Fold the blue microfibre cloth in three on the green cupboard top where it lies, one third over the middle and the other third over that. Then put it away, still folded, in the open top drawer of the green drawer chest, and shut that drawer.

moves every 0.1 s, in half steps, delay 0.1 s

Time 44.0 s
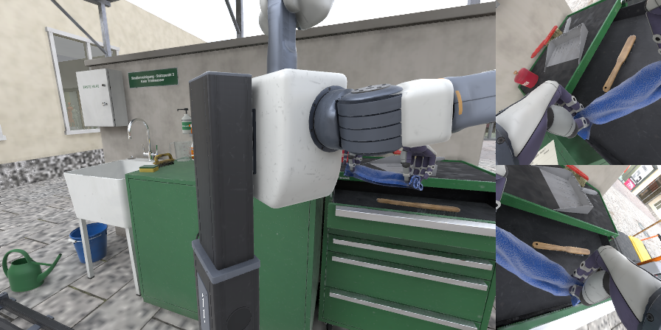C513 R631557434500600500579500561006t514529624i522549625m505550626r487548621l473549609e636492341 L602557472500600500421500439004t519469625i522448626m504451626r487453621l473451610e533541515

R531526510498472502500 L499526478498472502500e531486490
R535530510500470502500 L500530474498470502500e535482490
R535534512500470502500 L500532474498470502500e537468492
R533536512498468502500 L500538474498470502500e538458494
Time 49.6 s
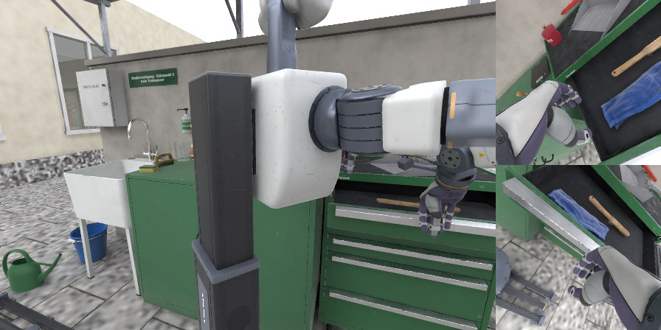C513 R617583388493598482534520592023t515528624i521566625m504566626r487567621l472569610e621504296 L591555456498600495463495407055t515488624i521418625m504418626r488418622l473417610e550483508

R512536531
R514516543
R515506547
R521500555e533490560
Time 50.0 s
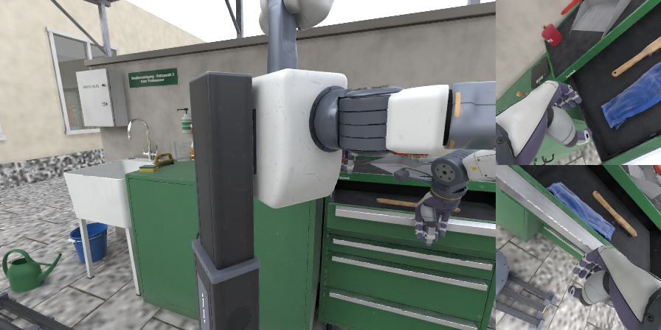C513 R620588395493598481534520592022t515528624i521566625m504563625r487567621l472569610e627506305 L591555456498600495463495407055t515488624i521418625m504418626r488418622l473417610e550483508

R526498566m500503500 L500500500
R530498578m500504500
R531498586m500505500
R535498590m500505501
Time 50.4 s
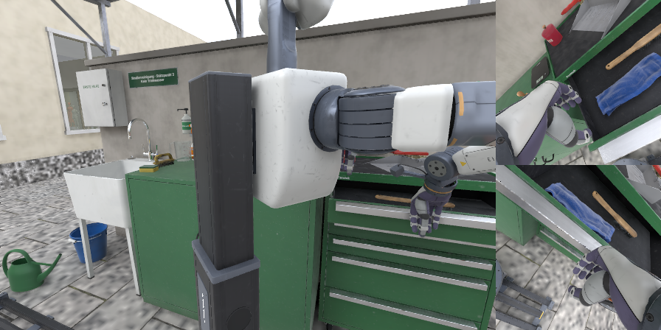C513 R625588409493598481534520592022t515528624i521566625m504564625r487567621l472569610e633504320 L591555456498600495463495407055t515488624i521418625m504418626r488418622l473417610e550483507

R537498594m500505501
R536498598
R536498600m499504501e512494597
R536498598e509498593 Le500500498
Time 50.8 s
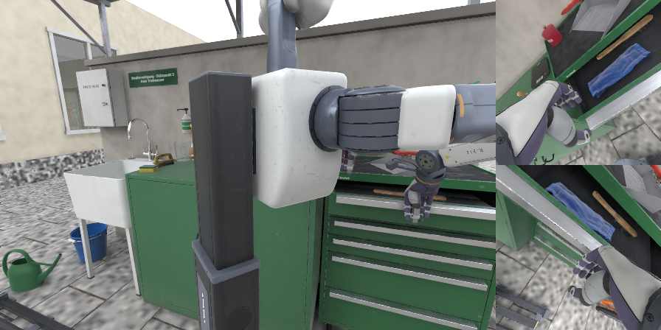C513 R632588428493598481534520592023t515528624i521566625m504566625r487567621l472569610e637504339 L591555456498600495463495407055t515488624i521418625m504418626r488418622l473417610e550484507

R537498594m499504501
R533498590
R531502586
R529500580m500501500
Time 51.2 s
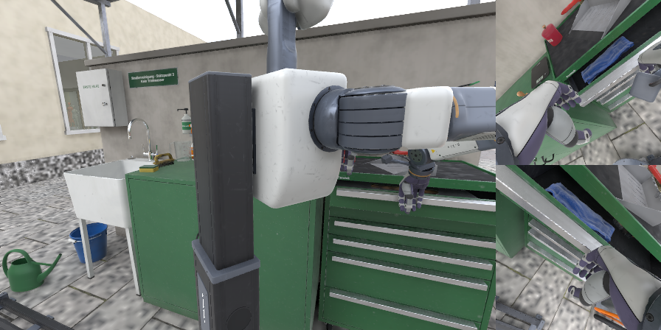C513 R639588447493598481534520592024t515528624i521566625m503568626r487567621l472569610e637506356 L591555456498600495463495407055t515488624i521418625m504418626r488418622l473417610e550483507

R528500572
R523500559
R519500551
R516500543m501500499
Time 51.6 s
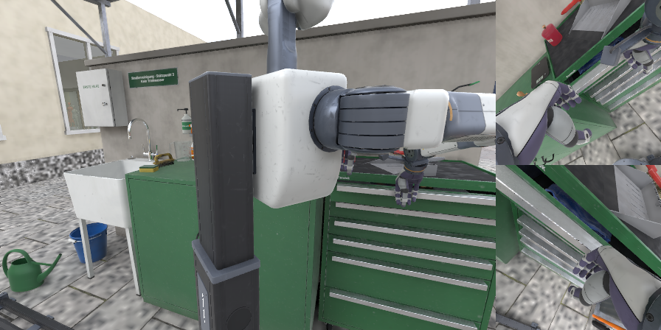C513 R643588459493598481534520592024t515528624i521566625m504568626r487567621l472569610e635509368 L591555456498600495463495407055t515488624i521418625m504418626r488418622l473417610e550483507

R514500539
R512500533
R508500527
R505502514m500500501
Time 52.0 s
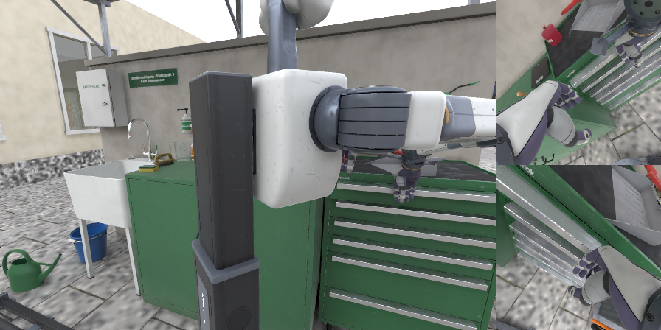C513 R646587466493598482534520592024t515528624i521566625m504568625r487567621l472569610e633511374 L591555456498600495463495407055t515488624i521418625m504418626r488418622l473417610e550483507

hold
R500500498
hold
hold
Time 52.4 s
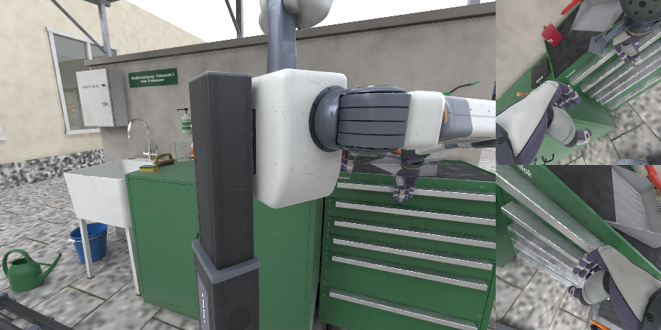C513 R646588467493598482534520592024t515528624i521566625m504567626r487567621l472569610e633511375 L591555456498600495463495407055t515488624i521418625m504418626r488418622l473417610e550483507

hold
R493494482t500488500i500512500m500511500r500512500l500511500
R486486463t500487500i500513500m500512500l500512500
R485480451r500511500
R483476451r500504500
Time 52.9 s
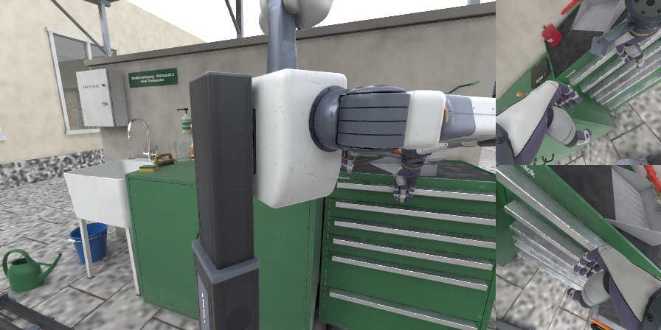C513 R644586462493598482534520592044t515517625i521577625m504577626r487577622l472580610e635508369 L591555457498600495463495407055t515488624i521418625m504418626r488418622l473417610e550483508

R485464453
R484452461
R488444465e504456462
R490450471e502462470
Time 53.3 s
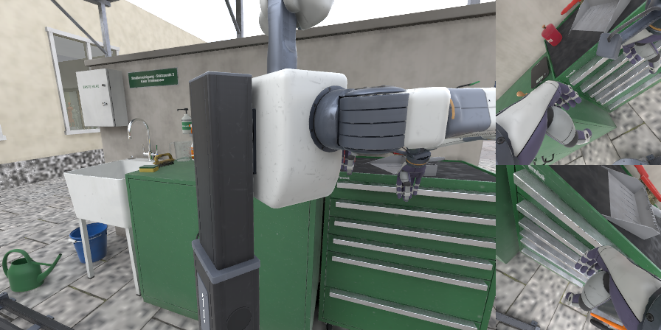C513 R641578453493598482534519592049t515515624i521579625m504579626r487580622l472581610e637501359 L591555456498600495463495407055t515488624i521418625m504418626r488418622l473417610e550483508

R495468484
hold
R500500500
hold
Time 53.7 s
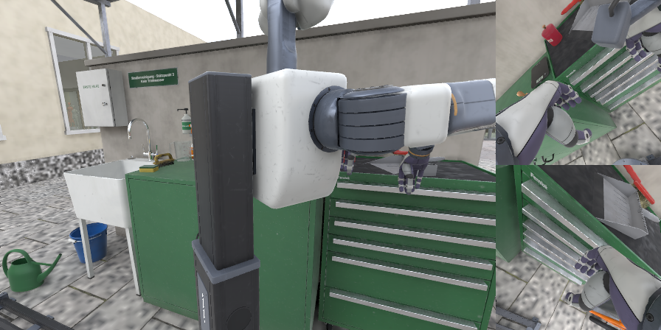C513 R640573450493598482534520592049t515515624i521579625m504579626r487580622l472581610e637498357 L591555456498600495463495407055t515488624i521418625m504418626r488418622l473417610e550483507

hold
hold
hold
hold
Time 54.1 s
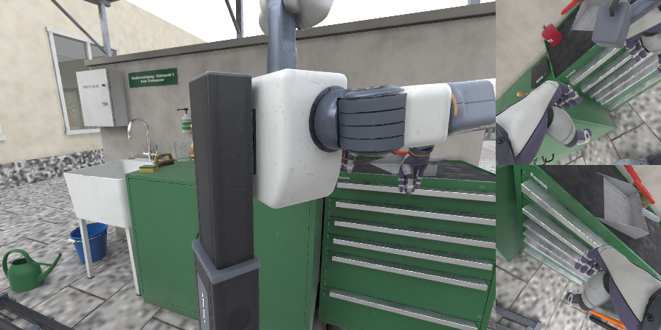C513 R640573450493598482534520592049t515515624i521579625m504579626r487580622l472581610e637498357 L591555456498600495463495407055t515488624i521418625m504418626r488418622l473417610e550483507

hold
hold
hold
hold
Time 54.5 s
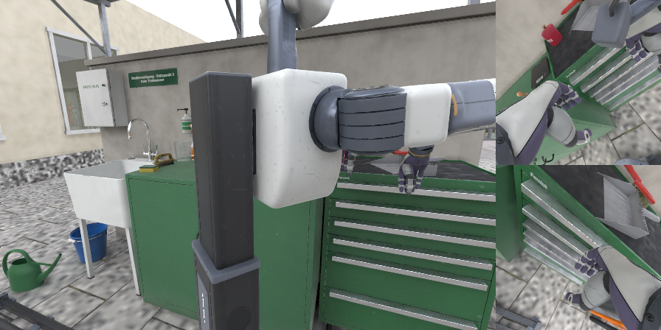C513 R640573450493598481534520592049t515515624i521579625m504579626r487580622l472581610e637498357 L591555456498600495463495407055t515488624i521418625m504418626r488418622l473417610e550483507

hold
hold
hold
hold
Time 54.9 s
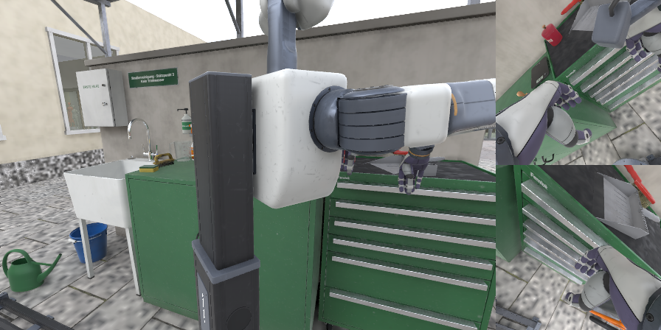C513 R640573450493598481534520592049t515515624i521579625m504579626r487580622l472581610e637498357 L591555456498600495463495407055t515488624i521418625m504418626r488418622l473417610e550483507

done
